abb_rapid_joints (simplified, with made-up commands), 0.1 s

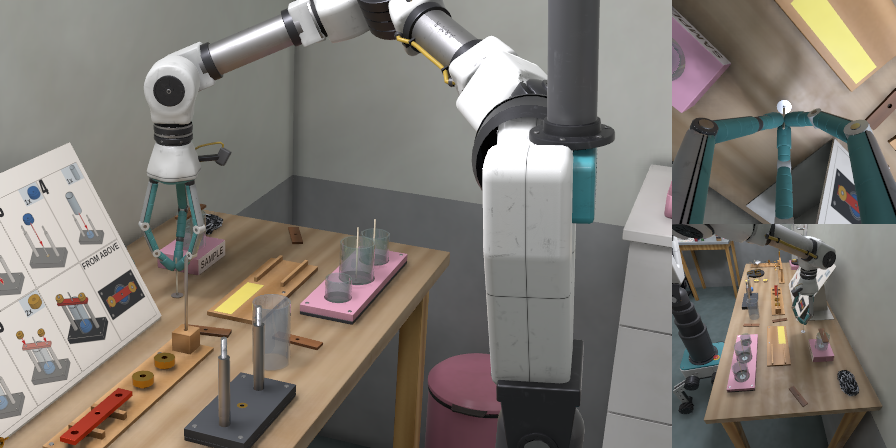R joints -55 131 36 78 -63 66 96, 604 -371 60, 0 0 -100, -14 99 0, 1, tips 0 -7 200, 6 3 200, -6 3 200. Torso joints 290. Base. Camera -4 1144 755, 21 -91 -36, -97 -23 3
MoveAbsJ [-55.3,130.5,35.7,78.4,-63.2,65.6,96.0], v10, fine, tool0;
g_MoveTo 0.9;
Set_thumb [0.0,-7.2,199.9];
Set_index [5.8,3.2,200.2];
Set_middle [-5.8,3.5,200.4];
Set_torso [290.5];
Set_base [0.0,0.0,0.0];

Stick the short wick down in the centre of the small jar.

g_MoveTo 0.4;
Set_thumb [0.0,-3.3,199.6];
Set_index [1.8,1.2,198.2];
Set_middle [-1.8,0.5,198.4];
Set_base [0.1,-0.2,0.0];
